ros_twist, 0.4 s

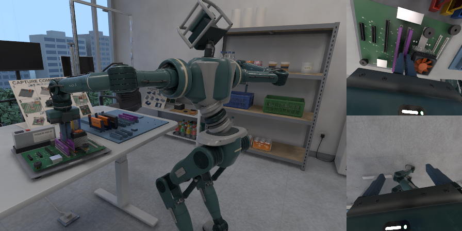R 140 -498 167, 1 1 -100, -91 -42 -1, 110. L 218 645 84, 1 1 -100, 11 -99 -1, 6. Base. Camera -645 826 413, 72 -64 -28, -66 -75 3

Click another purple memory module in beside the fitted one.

right_twist: {linear: {x: 0.000, y: 0.000, z: 0.000}, angular: {x: 0.00, y: 0.00, z: 0.00}}
right_gripper: {position: 0.110}
left_twist: {linear: {x: 0.000, y: 0.001, z: -0.023}, angular: {x: 0.00, y: 0.00, z: 0.00}}
left_gripper: {position: 0.000}
cmd_vel: {linear: {x: 0.000, y: 0.000}, angular: {z: 0.000}}
